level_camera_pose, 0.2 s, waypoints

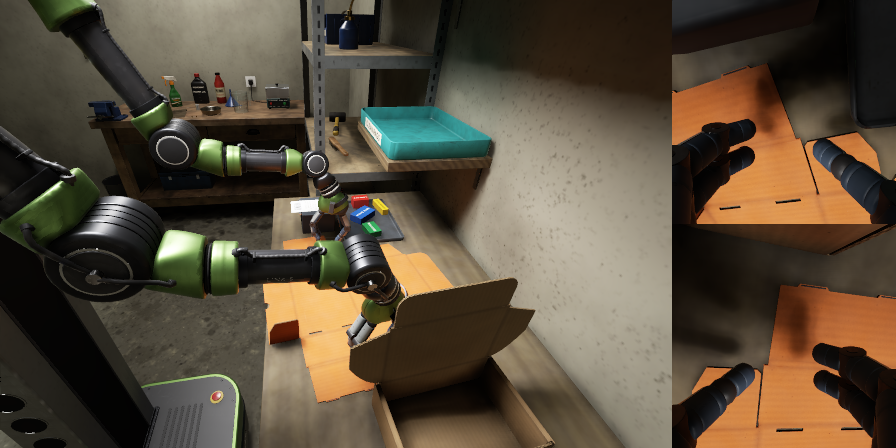R 84 556 396, -12 99 -8, -87 -15 -46, 44, tips 0 -31 145, 12 30 147, -12 30 147. L -16 558 784, -13 99 -7, 98 12 -13, 43, tips 0 31 145, 12 -30 147, -12 -30 147. Base. Camera 599, 1 55 84, 100 -1 0
R521639349488599492413485454044t500500500i500500500m500500500 L496639446487599493598512487043t500500500i500500500m500500500 B500500500

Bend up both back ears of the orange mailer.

R522642349488599492413485453044 L496643446487599493599512488044
